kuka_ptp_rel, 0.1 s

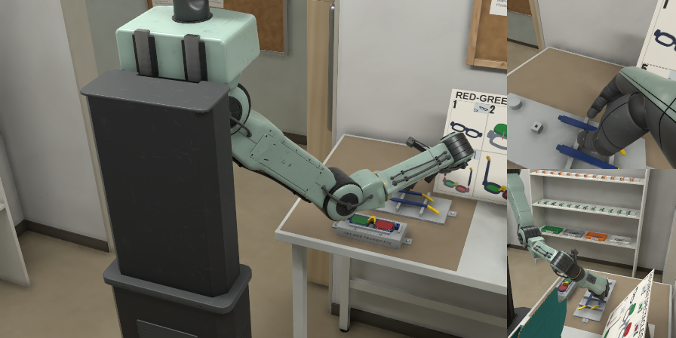R joints 42 37 62 42 -84 -29, 668 -294 66, 1 46 -89, 100 -3 0, 15, tips 20 32 149, 21 79 150, 8 53 90, -13 48 80. Torso joints 676. Base. Camera -936 -525 1078, 78 35 -52, 38 -92 -4

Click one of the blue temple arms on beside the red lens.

PTP_REL {A1 -0.02, A2 1.23, A3 -3.39, A4 0.60, A5 1.07, A6 -1.11}
GRIP(14.4)
